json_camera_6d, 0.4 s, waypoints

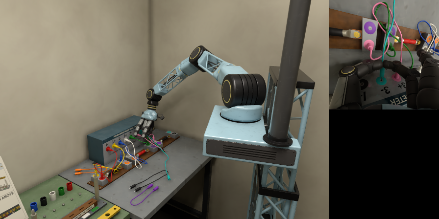R -122 174 1789, -19 98 1, -43 -7 -90, 0, tips 0 -15 159, 30 96 176, 0 5 162, -30 95 176. Base. Camera 832, 1 -95 -32
{"arm": {"position": [-0.122, 0.174, 1.789], "rotation": [0.885, 0.172, -0.433, -0.427, -0.071, -0.901], "gripper": 0.000, "thumb": [0.000, -0.015, 0.159], "index": [0.030, 0.096, 0.176], "middle": [0.000, 0.005, 0.162], "ring": [-0.030, 0.095, 0.176]}, "base": [0.000, 0.000, 0.000]}

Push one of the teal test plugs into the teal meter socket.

{"arm": {"position": [-0.129, 0.166, 1.788], "rotation": [0.885, 0.176, -0.432, -0.426, -0.069, -0.902], "gripper": 0.000, "thumb": [0.000, 0.008, 0.142], "index": [0.030, 0.095, 0.176], "middle": [0.000, -0.028, 0.132], "ring": [-0.030, 0.095, 0.175]}, "base": [0.000, 0.000, 0.000]}
